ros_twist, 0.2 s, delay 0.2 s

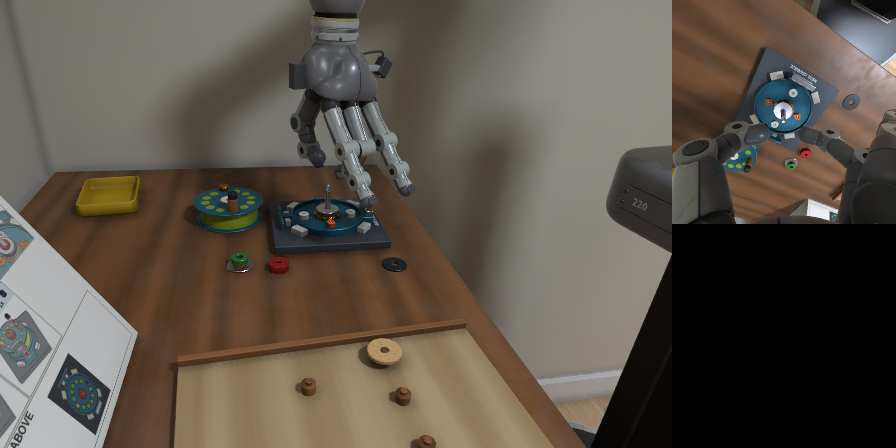R 431 -310 895, 0 0 -100, -32 95 0, 35, tips 0 -30 158, 30 125 157, 0 28 160, -30 121 161. Base. Camera 639 310 1143, -30 -84 -46, -95 32 5

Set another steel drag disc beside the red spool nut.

twist: {linear: {x: 0.001, y: -0.002, z: -0.050}, angular: {x: 0.00, y: 0.00, z: 0.00}}
gripper: {position: 0.035}
thumb: {thumb_x: 0.000, thumb_y: 0.000, thumb_z: 0.000}
index: {index_x: 0.000, index_y: 0.000, index_z: 0.000}
middle: {middle_x: 0.000, middle_y: 0.000, middle_z: 0.000}
ring: {ring_x: 0.000, ring_y: -0.005, ring_z: 0.004}
cmd_vel: {linear: {x: 0.000, y: 0.000}, angular: {z: 0.00}}
